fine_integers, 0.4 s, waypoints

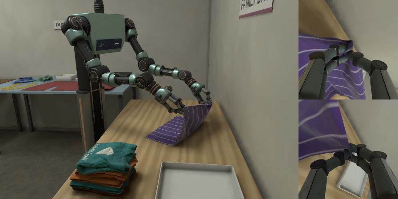R 752 -174 193, 78 15 -61, 62 -19 76, 0, tips 0 -3 142, 12 5 145, -12 5 144. L 752 181 146, 78 -16 -60, 58 -17 80, 0, tips 0 3 141, 12 -7 145, -12 -7 144. Base. Camera 1266 -1115 565, -57 77 -28, 81 59 -3
75211,-17404,19288,18518,16387,10586,0,0,-262,14177,1152,549,14450,-1151,455,14430,75152,18062,14589,18464,14284,7545,0,0,308,14079,1152,-703,14451,-1151,-665,14434,0,0,0

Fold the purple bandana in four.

75548,-17402,18944,18460,16340,10605,0,0,1365,13185,1152,-809,13800,-1151,-871,13759,75527,18055,14315,18426,14306,7574,0,0,-1066,13273,1151,625,13800,-1151,682,13739,-1,-5,-3
